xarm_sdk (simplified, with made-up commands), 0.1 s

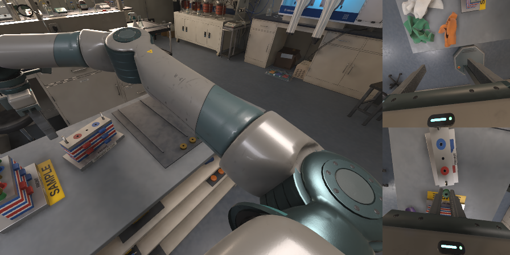R 732 11 174, -1 0 -100, -100 0 1, 21. L 385 380 380, -1 -1 -100, 0 -100 1, 128. Base. Head -43 42. Camera 117 -53 570, 53 -51 -67, -69 -73 0
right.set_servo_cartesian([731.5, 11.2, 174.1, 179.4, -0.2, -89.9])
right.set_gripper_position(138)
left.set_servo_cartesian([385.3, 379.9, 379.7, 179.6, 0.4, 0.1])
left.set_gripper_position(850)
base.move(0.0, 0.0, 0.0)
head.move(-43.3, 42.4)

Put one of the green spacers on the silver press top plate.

right.set_servo_cartesian([734.0, 12.7, 173.0, 179.8, -0.1, -89.9])
right.set_gripper_position(66)
left.set_servo_cartesian([384.9, 378.5, 380.2, 179.6, 0.4, 0.0])
base.move(0.1, 0.0, 0.0)
head.move(-43.2, 42.3)
